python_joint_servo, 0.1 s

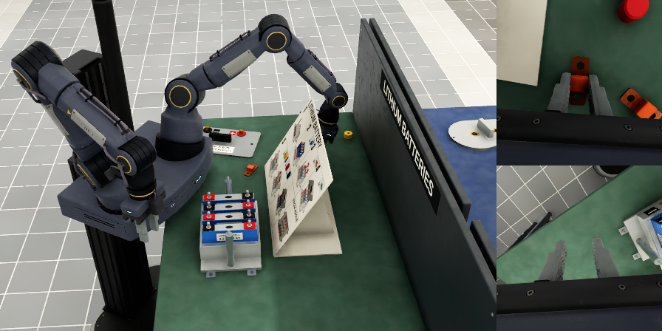R joints 23 -6 7 118 -21 64 -10, 305 -339 1095, 0 0 -100, -4 100 0, 33. L joints 17 48 -27 83 5 56 -1, 418 436 867, -21 -15 -97, -59 81 0, 21. Torso joints 584. Base. Camera 1038 -1144 2071, -39 70 -60, 88 47 -3
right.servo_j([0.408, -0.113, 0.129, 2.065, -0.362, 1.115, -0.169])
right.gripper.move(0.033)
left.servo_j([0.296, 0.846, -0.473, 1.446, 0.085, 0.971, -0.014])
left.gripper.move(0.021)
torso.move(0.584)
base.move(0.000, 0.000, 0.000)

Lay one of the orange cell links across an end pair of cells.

left.servo_j([0.292, 0.838, -0.474, 1.449, 0.084, 0.976, -0.013])
left.gripper.move(0.000)
